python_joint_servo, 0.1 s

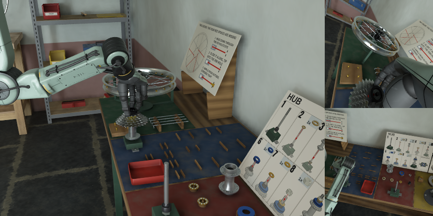R joints 5 -4 116 33 -93 -58, 464 89 146, 1 -1 -100, 49 87 0, 42, tips 19 26 149, 31 86 150, 8 86 150, -13 48 79. Torso joints 801. Base. Camera 402 -979 586, 15 91 -38, 99 -16 -1
arm.servo_j([0.079, -0.069, 2.018, 0.574, -1.625, -1.013])
arm.gripper.move(0.042)
arm.move_thumb(0.019, 0.026, 0.149)
arm.move_index(0.031, 0.086, 0.150)
arm.move_middle(0.008, 0.086, 0.150)
arm.move_ring(-0.013, 0.048, 0.079)
torso.move(0.801)
base.move(0.000, 0.000, 0.000)

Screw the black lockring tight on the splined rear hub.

arm.servo_j([0.090, 0.045, 1.893, 0.668, -1.831, -1.298])
arm.gripper.move(0.041)
